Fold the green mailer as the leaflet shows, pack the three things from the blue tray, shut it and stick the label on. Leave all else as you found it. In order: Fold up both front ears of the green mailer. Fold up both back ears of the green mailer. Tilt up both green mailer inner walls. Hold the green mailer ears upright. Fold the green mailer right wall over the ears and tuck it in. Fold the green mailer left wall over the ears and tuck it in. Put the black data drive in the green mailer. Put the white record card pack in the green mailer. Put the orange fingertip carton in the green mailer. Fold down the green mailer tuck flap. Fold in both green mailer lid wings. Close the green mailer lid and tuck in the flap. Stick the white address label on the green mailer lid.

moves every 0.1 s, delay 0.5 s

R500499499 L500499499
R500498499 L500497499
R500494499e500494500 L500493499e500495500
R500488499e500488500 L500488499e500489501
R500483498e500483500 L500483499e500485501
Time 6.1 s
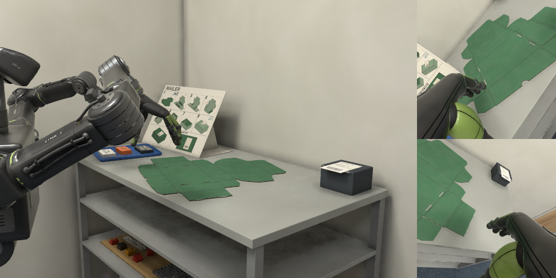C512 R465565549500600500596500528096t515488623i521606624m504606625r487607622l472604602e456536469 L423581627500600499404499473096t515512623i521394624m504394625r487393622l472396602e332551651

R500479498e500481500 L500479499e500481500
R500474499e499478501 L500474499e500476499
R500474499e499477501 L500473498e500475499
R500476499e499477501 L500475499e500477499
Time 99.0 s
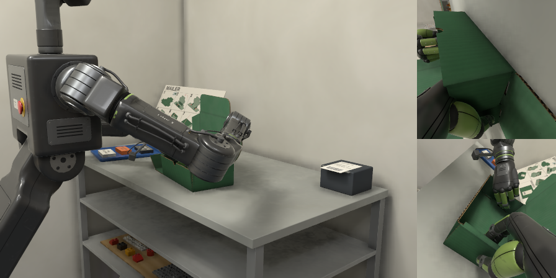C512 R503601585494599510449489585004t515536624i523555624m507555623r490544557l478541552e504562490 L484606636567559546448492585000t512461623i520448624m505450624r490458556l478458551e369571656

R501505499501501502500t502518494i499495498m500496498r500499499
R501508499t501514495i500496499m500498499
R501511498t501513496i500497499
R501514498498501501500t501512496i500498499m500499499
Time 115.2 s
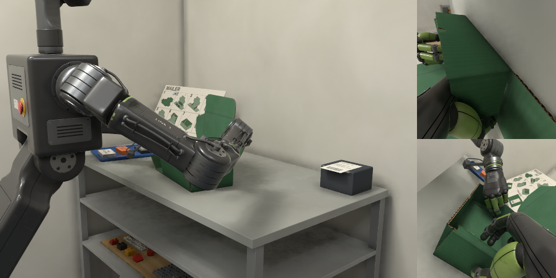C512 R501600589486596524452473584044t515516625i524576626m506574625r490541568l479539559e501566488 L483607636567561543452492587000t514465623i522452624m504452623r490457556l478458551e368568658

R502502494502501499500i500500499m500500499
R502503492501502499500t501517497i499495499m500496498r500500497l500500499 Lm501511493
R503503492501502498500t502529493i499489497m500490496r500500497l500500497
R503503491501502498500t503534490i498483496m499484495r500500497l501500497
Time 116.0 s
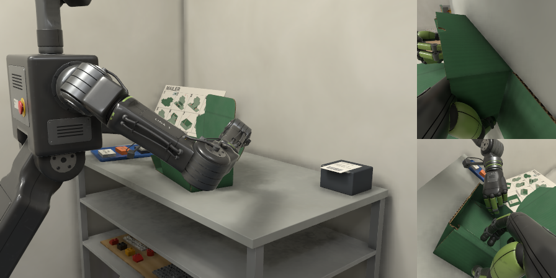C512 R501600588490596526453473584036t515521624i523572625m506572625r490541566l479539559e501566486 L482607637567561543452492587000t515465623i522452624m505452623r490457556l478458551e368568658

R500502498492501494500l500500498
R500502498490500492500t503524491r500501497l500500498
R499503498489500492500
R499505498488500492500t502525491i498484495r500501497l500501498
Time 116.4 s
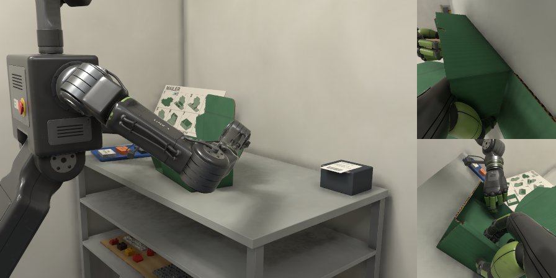C512 R502600586492596528453472584023t515530623i523569625m506568624r490541562l479540556e500566483 L483607636567561543452492587000t515465623i522452624m508452623r490457556l478458551e368568658

R499506498487500492500
R500507497486500493500
R500508497486500493500t502527490i498486496m500487496r500501499l500501499
R501509496490500495500
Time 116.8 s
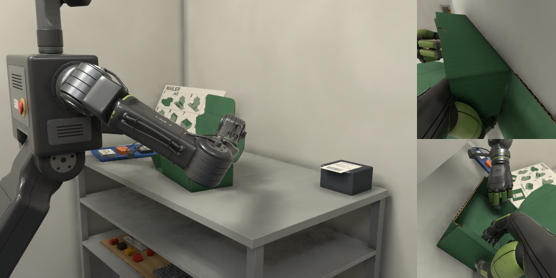C512 R502600586501598518452485586023t516529623i524567625m506567624r490542559l479540553e502563485 L482607637567561543451492587000t515465623i522452624m508452623r490457556l478458551e368568658

Rt503530488i498488496
Lt506473488m497509494
hold
R502509494
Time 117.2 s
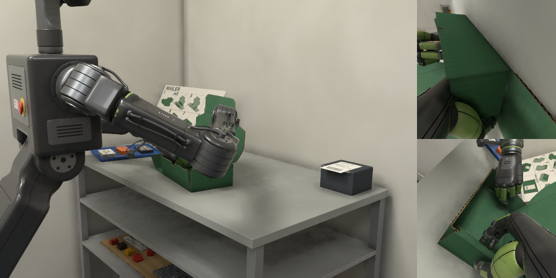C512 R502600587510599503451502587023t515527624i523566624m506566623r490542557l478541551e505560491 L482607637567561543451492587000t515465623i522452624m508452623r490457556l478458551e368568658

R503508494498500502500
R503506493501500505500
R503504493503500507500
R503503494503500508500
R502502495503500508500t502527489i499486496m500486495
R502500496504500508500e498501494
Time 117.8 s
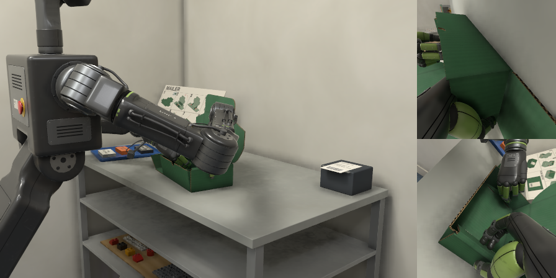C512 R502600587512599500451506587024t516527624i523566624m506566623r490543556l478542551e506559494 L482607637567561543451492587000t515465623i522452624m508452623r490457556l478458551e368568658

R501500497502500505500t502525490m499484494
Lt507473488m497510494
R500500498
hold
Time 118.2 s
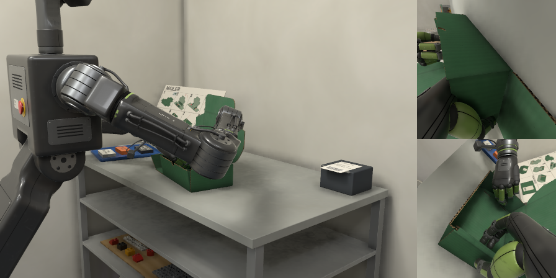C512 R502600586501600507451495587022t516529623i523566624m506567624r490543556l478542551e504561491 L483607636567561543451492587000t515465623i522452624m508452623r490457556l478458551e368568658

hold
R500501498501500499500
R500503499502500498500t502518494i499489497m500488495
R499504499502500497500t501506498i500496499m500496498
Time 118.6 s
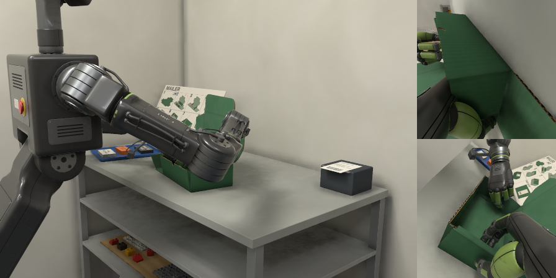C512 R502599586493599511452487587021t516530623i523567624m505567625r490543556l478542551e504561489 L483607636567561543451492587000t515465623i522452624m507452623r490457556l478458551e368568658

R499504499501500497500t500504500i500501500m501499500r500497510l501498509
R499505499500500498500t501517496i499494499m500493498r500497507l501498507
R500505498t502529490i499487497m500487496r500499503l501499503
Rt503533487i498484496m499485494r500500497l500500498
R500504499t503531487i498484495m499484493 Lm497511493
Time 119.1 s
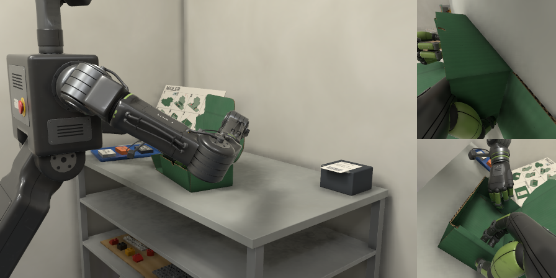C512 R502600586495599513452486586021t516530623i523566624m505567625r490543556l478542551e503562488 L483607636567561543452492587000t515465623i522452624m507452623r490457556l478458551e368568658

Rr500500497l500501498
Rt503529487l501501498
Rr500501497l501501498
hold
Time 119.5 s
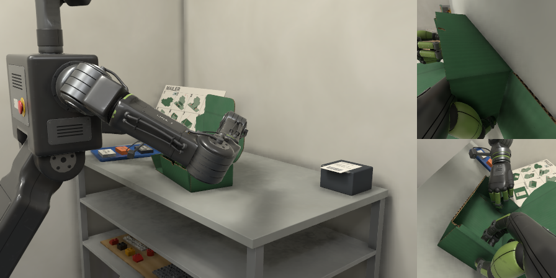C512 R502600586497599515452485586021t516531623i523568625m506568625r490540563l479539557e503562487 L483607636567561543452492587000t515465623i522452624m507452623r490457556l478458551e368568658

Rl500501498
Rr499501498 Lt508473487i496514492
Rt503526489i499487496m500486494
R500507500499500501500t502520493i499490497m500489496l500501499
R500510499498500502500t501515495i500492498m500491497r500502499
R500512499497500502500t500512497i500494499m500493498
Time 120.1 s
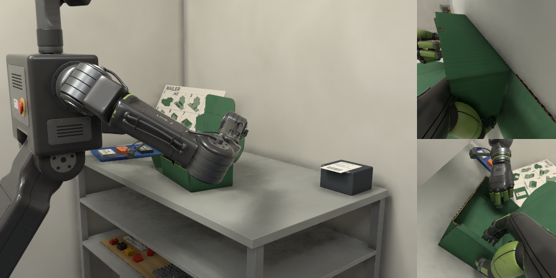C512 R502600586497599515451485586020t516533623i523567625m505568625r490541558l479541553e503562487 L483607636567561543452492587000t515465623i522452624m507452623r490457556l478458551e368568658

R500515499496499502500t500510497i500495499m500494498
R500518499495499501500t500509498m500495499
R499520499494500499500t500508498i499496499
R499521499494500498500t500508498
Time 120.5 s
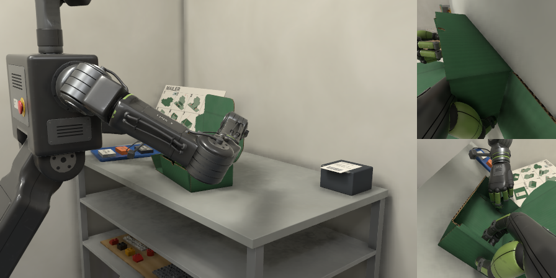C512 R502600586496599515452485586020t516532623i523568625m506568625r490542556l478542551e503562487 L483607636567561543451492587000t516465623i524452624m507452623r490457556l478458551e368568658

R499521498493500497500t500508498m500494499
R499521497492500497500i500496500
R499521497491500497500t500508498
R499520497490499498500m500494499r500499502l500499501
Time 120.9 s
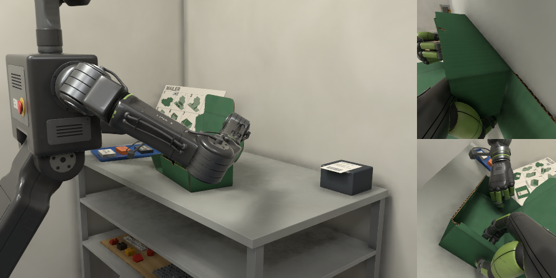C512 R503601586494599513452486586024t515531624i524570625m506570625r490543556l478542551e503562489 L483607636567561543451492587000t516465623i524452624m507452623r490457556l478458551e368568658

R499520496490499498500
hold
hold
R501517494496500500500
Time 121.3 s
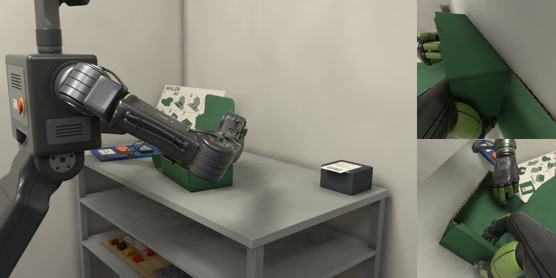C512 R502602587498600507452493587027t515529624i524570625m506571625r490544554l478542550e504562491 L483607637567561543451492587000t516465623i524452624m507452623r490457556l478458551e368568658

hold
Lt508473487m497512492
hold
R501516494t501513497i499493499m500492499r500499503l501500501
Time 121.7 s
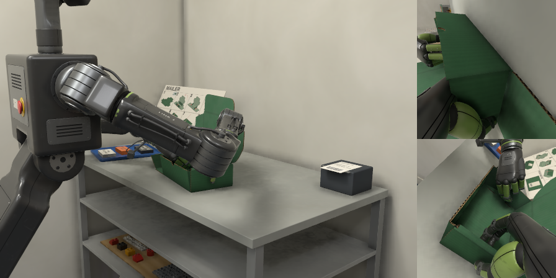C512 R502603587501600501451500587029t515527624i524571625m506571625r490543554l478541551e505561494 L483607637567561543451492587000t516465623i524452624m507452623r490457556l478458551e368568658

R501510493500500502500t502523494i499488498m500487497r500499504l501499502
R502504493503500504500t503534487i498483495m499482494r500499503l501500501
R502498493505500506500t504535486i498481495m499481493r500500502
R502493493507500506500i498482495r500499500l500501499
R502493494t504535485i498484495r500499499
Rm500485494l500500499
hold
R501499499500501501500
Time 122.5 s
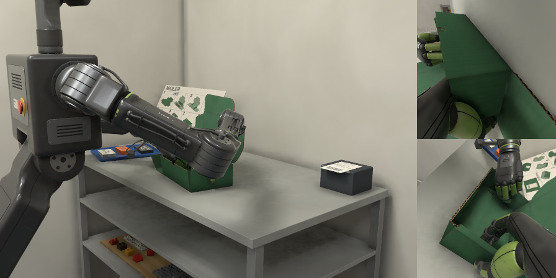C512 R502602587499600504451496587027t515528624i524570625m506571626r490543556l478541552e504561492 L483607637567561543451492587000t516465623i524452624m506452623r490457556l478458551e368568658

hold
hold
Re503493498
Re508483496
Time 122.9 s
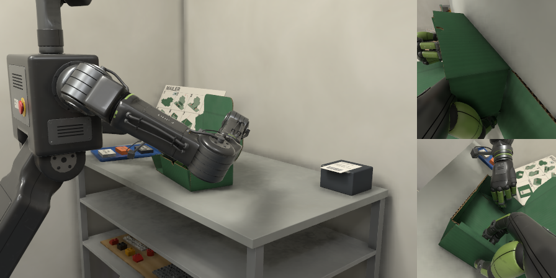C512 R502601586495599510451488586024t515529625i524568625m506568625r490544556l478542551e503562489 L483607636567561543452492587000t516465623i524453624m506452623r490457556l478458551e368568658

R500498499e510478496
Re509478497
Re508477498
Re508477499
Re507478500
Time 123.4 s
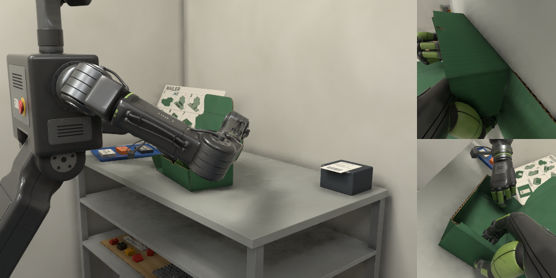C512 R502601586494599510451488586024t515529625i524568625m506568625r490543556l478542551e504561489 L483607636567561543451492587000t516465623i524453624m506452623r490457556l478458551e368568658

Re506479500
Re506477502 Lt509472487i494515492m498511493
R500499499500500500500e504483501
Re502491501
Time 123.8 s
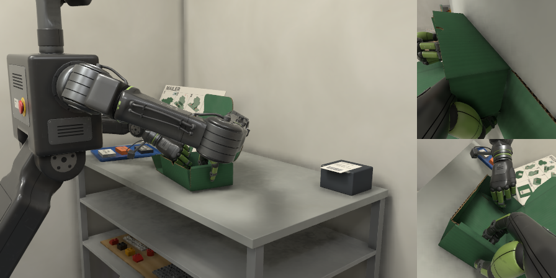C512 R502600586494599510451488587024t515529625i524567625m506567625r490543556l478542551e508551488 L483607636567561543452492587000t516465623i524453624m506452623r490457556l478458551e368568658

hold
hold
hold
R501500499 L498505502499500502500
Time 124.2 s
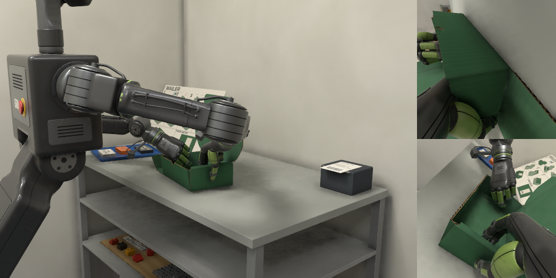C512 R502601585494599510451488587023t515529625i524567625m506567625r490543556l478542551e511541489 L483607636567561543452492587000t517465623i524452624m507452623r490457556l478458551e368568658

R501501498 L498505502498499505500
L499504502497499506500
R500501498 L500502502496499506500
R500501498 L500501502496499507500
R500501498 L499501501497499507500
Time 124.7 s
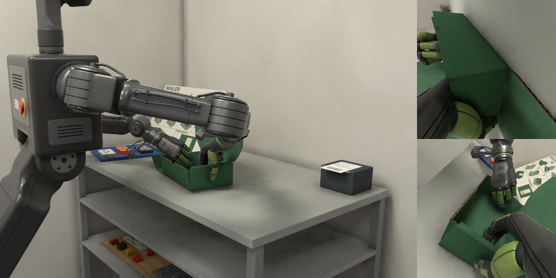C512 R502601585494599510451488586023t515529625i524567625m506567625r490543556l478542551e511539489 L483607636567561543452492587000t517465623i523452624m507452623r490457556l478458551e368568658

L499502501498499505500
R500500498 Lt507472487i496514493
hold
hold
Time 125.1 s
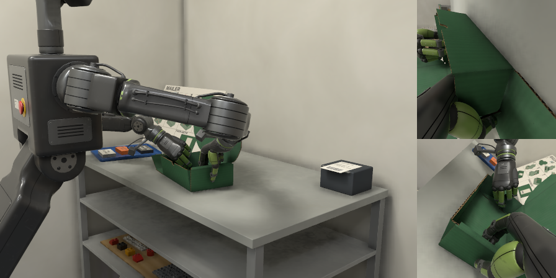C512 R503601585494599510451488586023t515529625i524567625m506567625r490543556l478542551e511540489 L483607636562568540452492587000t517465623i523453624m507451622r490457556l478458551e371566659

R500504498t501528489i499490497m500489496
R500508498t501523492i499493498m500492497
R500510498498500500500t500519494i499495499m500494499
R499512498497500499500t500516495i499496499m500495499r500500501
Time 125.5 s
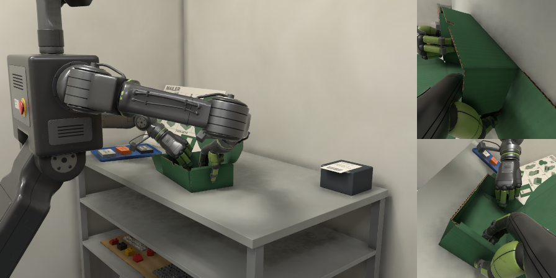C512 R503602585494599511451488586023t515529625i524567625m506567625r490543556l478542551e511540489 L483607636557572538452492587000t517465623i522453624m507451622r490457556l478458551e373565660

R499514498496500499500t499515496i500496500m500496500
R499515498495500499500t501512497m500495499
R499516498494500499500t500511497
R499516498494500499500i499496499m499495498
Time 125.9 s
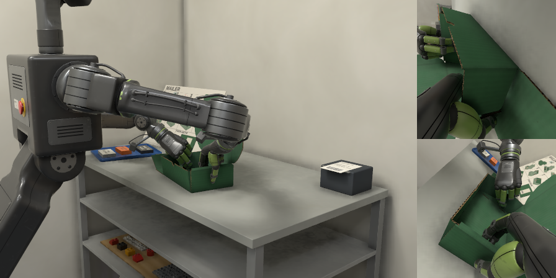C512 R503602585494599511451487586024t515529625i524568625m506568625r490544555l478541551e511540489 L483607636557572539452492587000t517465623i521453624m507451622r490457556l478458551e373565660

R499516498493500498500t500510498m499496499
R499515497493500498500i499497499
hold
hold
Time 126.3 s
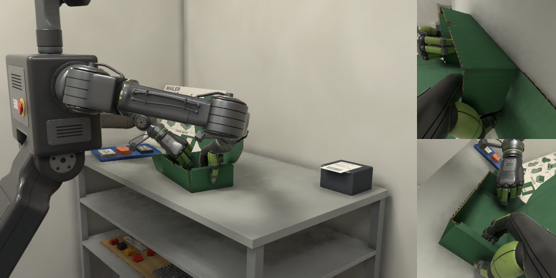C512 R503602586497600508451492587025t516528625i524569625m507569625r490543554l478541551e512540490 L483607636557572539452492587000t517465623i521453624m507451622r490457556l478458551e373565660

hold
R500512496499500502500t501518495i499493499m500492498r500499503l501500501
R500511496501500503500t502529490i499488497m500487496 Lt506472488i498513493
R500510495502500503500t502531489i499487497m500486496r500499502
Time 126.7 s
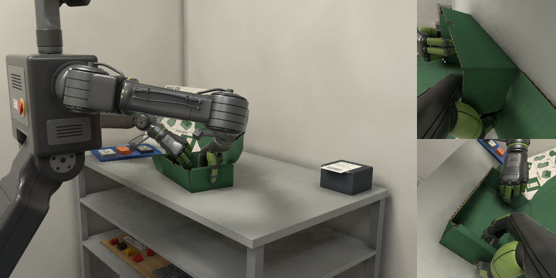C512 R503603586500600502451498587027t516527625i524569625m506569625r490544555l478541551e512538493 L483607636557572539452492587000t517465623i521453624m507451622r490457556l478458551e373565660

R501509495502500503500t501523493i499491498m500490497
R501508495502500504500t500508498i499498499m500498499r500500501
R501507495503500504500t500499500i500501500m500501500r500500499
R501506495504501504500t500498500i500503500m500504500r500500499
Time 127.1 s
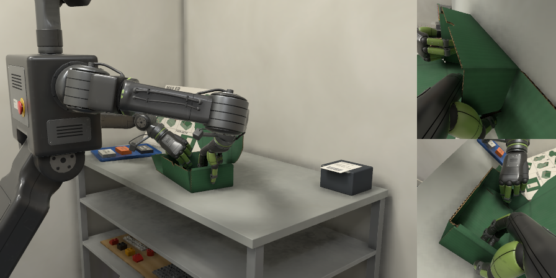C512 R503603586499600503451497587027t516527625i523568625m506569625r490543555l478541551e512538493 L483607636557572538452492587000t517465623i521453624m507451622r490457556l478458551e373565660

R501506495504501504500t500497500i500505500m500505500r500499500e498505493
R501507495t500491499i500510500m500510500r500498503l500499502e498505495
R500510496t499491499i500510500m500510500r500496507l500498503e498507498
R499511497t499494499i500509500m500508499r500497507l500499502e499506501
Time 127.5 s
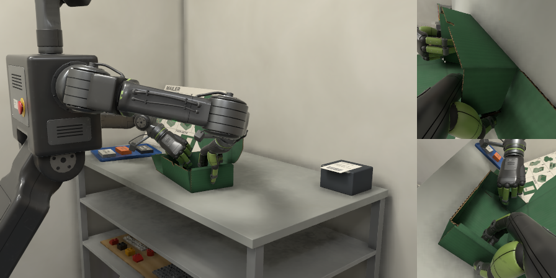C512 R503603586497600508451492587027t516525625i523568625m506568625r490544556l478541552e512539491 L483607637557572538452492587000t516465623i520453624m507451622r490457556l478458551e373565660

R499513498t500499500i500503500m500502500r499497512l501498503
R498514499498500502500i500499500m500497500r499498511l501498503
R498515500497500502500t500502500i500495500r499498512
R497516501496500502500t500501500r500499513l501500502
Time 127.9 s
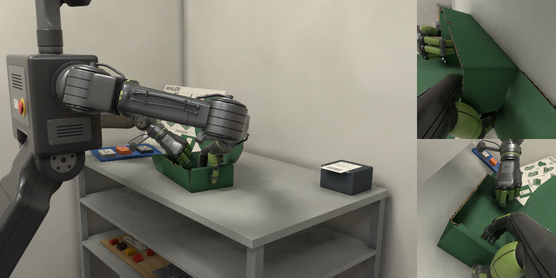C512 R502602586495599513451486586043t516518625i524577625m506576625r490543555l478541553e511541489 L483607637557572538452492587000t516465623i520453624m507451622r490457556l478458551e373565660

R498517500496500502500m500498500r500499514
R498517499r500500515
R498515498497499503500t500501500l500501502 Lt506472487m498512494
R500507497t500507500i500498500m500498500r500500499l500501501
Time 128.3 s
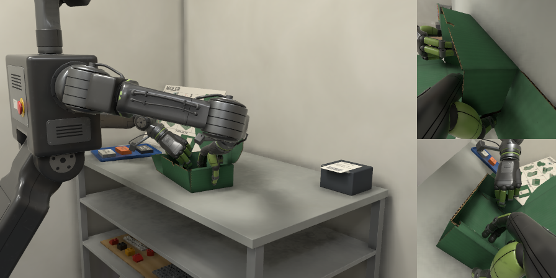C512 R502602587496599513452486586050t515515624i524581625m506580625r490541557l478538556e511541489 L483607636557572539452492587000t516465623i520452624m507451622r490457556l478458551e373565660

Rt501513499i500496500m500496499r500500497l500501498
Rt501515498i499495500m500495499r500499496
Rt501514498r500500496
Rt501515498i500496500m500496500l501501498 Lm500511494
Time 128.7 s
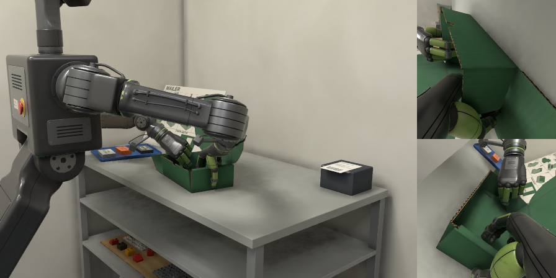C512 R501605588496599510451489587048t515514624i524577625m506577625r490541568l479538558e512541492 L483607636557572538452492587000t516465623i520453624m507451622r490457556l478458551e373565660

Rm500498500l501501498
Rt500499500i501506500m500506501r501497501l500499503
Rr501496501l501498504 Lt506472487m498513492
Rl500498504
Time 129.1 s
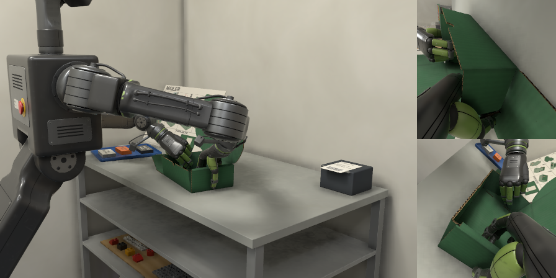C512 R502606588495600508450490586041t515517624i523573625m506573624r489543567l478540557e512541493 L483607636557572538452492587000t515464623i520452624m505451623r490457556l478458551e373565660

hold
Rt500502500r500497499l500500499
R499500496502502501500t501509499i500497500m500497499r500498499
R499497495t501518497i499492499m500492498r500500497l501500497
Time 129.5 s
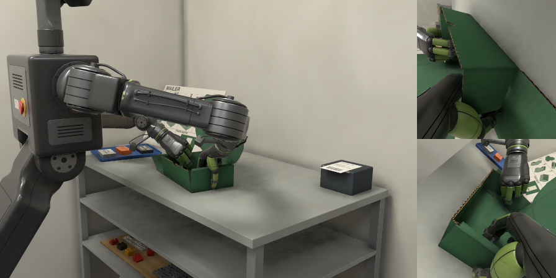C512 R502606588495600508450491586043t515516624i524574625m506574625r490543567l479540558e512541493 L483607637557572538452492587000t515465623i520452624m507451623r490457556l478458551e373565660

R499495495503502502500t502528494i499488498m499488497l501500497
R500493496503503502500t502530493i499489498m499490497r500500497
R501492496503503502500t502531492i499492499m500493498r500500497l501500497
R501492496504502502500t501529493i499497500m500498500r500500497l501500497
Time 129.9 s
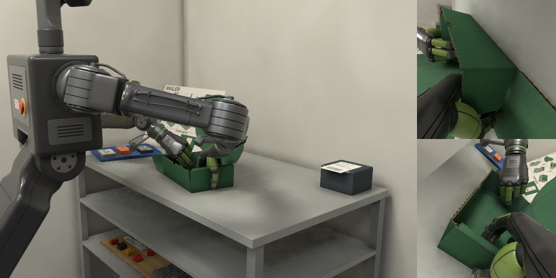C512 R501606588495599509451490586048t515514624i524578625m506577625r490542567l479539560e512541493 L483607636557573538452492587000t514464623i520452624m506451623r490457556l478458551e373565660

R501492496t501529492i500499500m500499500l500500498
R502492496504502501500t500527492r500500497l500500498
R502494496t501528492r500500497l500500498
R501496497502503501500t501524493l500500498
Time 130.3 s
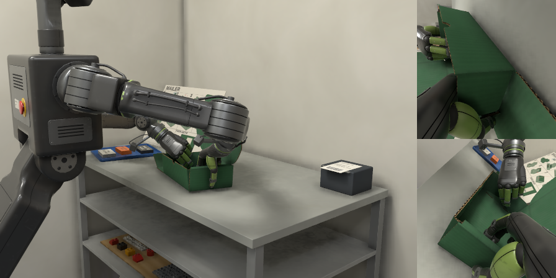C512 R501605587494599510452488587031t517519624i523565623m506565622r489544566l479540558e511541491 L483607636557572538452492588000t514464623i520452624m506450623r490457556l478458551e373565660

R501497497500502501500t501527490i500498499m500498499r500499496l500500498 Li499512494
R501498497500502501500l500500498
R502498497500502500500t502533488i499490497m500491498l500500498 Li498510495
R502497497500502500500i499490498l500501498 Li497503499
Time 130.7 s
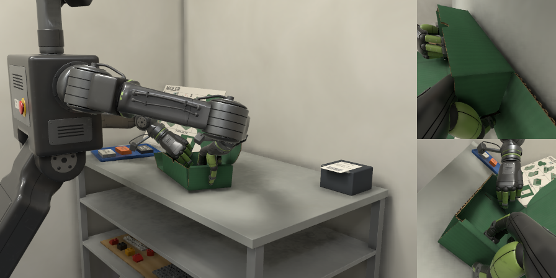C512 R501603585493599512452486587024t517524624i523563623m506564622r489547565l479540556e511541488 L483607636557573538452492588000t514464623i520452624m506450623r490457556l478458551e373565660

R501497497500502500500t502533488m500492499 Li497504498
R501497497l500501499 Li498509496
R501497498501502500500l500501499
R502497498
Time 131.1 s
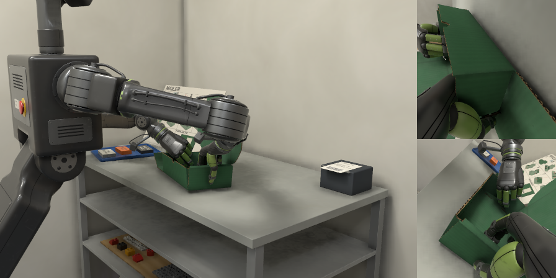C512 R501603585494599510452488587021t516526623i523562623m506562621r489549564l479540553e511540488 L483607636558572538452492588000t515465623i525454623m506450623r490457556l478458551e373565660

hold
hold
R501498499499502499500
R500498499497502497500
